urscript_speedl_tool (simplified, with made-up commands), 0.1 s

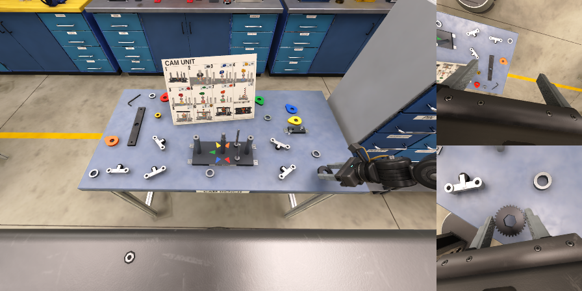R 429 619 275, -33 86 39, 76 0 65, 57. L -517 137 260, 0 100 0, -100 0 0, 110. Base. Head 0 57. Camera 1526, 0 84 54, 100 0 0

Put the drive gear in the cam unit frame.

right: speedl(in_tool([0.208, -0.114, -0.029, -0.23, -0.02, 0.37]), a=5)
right: rq_move(146)
left: speedl(in_tool([0.000, 0.000, 0.000, 0.00, 0.00, 0.00]), a=5)
left: rq_move(0)
set_base([0.000, 0.000, 0.00])
set_head([0.00, 0.00])
